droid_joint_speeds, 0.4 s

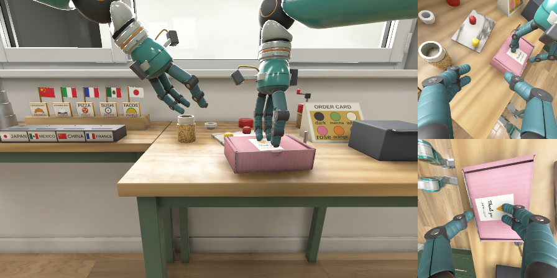R joints 110 36 -67 65 90 -98 44, 587 -59 66, -13 -1 -99, 98 15 -13, 51, tips 0 -35 145, 12 33 146, -12 33 146. L joints 118 75 -92 104 -77 35 -80, 608 111 128, 37 -55 -75, -68 -71 18, 60, tips 0 39 145, 12 -38 147, -12 -38 146. Torso joints 366. Base. Head 8 16. Camera 185 13 174, 95 13 -28, 14 -99 0

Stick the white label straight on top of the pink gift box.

[0.00, 0.01, 0.00, 0.02, 0.00, 0.00, 0.01, 0.57, 0.000, 0.000, 0.000, 0.000, 0.003, 0.000, 0.000, -0.003, 0.000, 0.00, 0.00, 0.00, 0.00, 0.00, 0.00, 0.00, 0.53, 0.000, 0.000, 0.000, 0.000, 0.000, 0.000, 0.000, 0.000, 0.000, 0.000, 0.000, 0.000, 0.000, 0.00, 0.00]
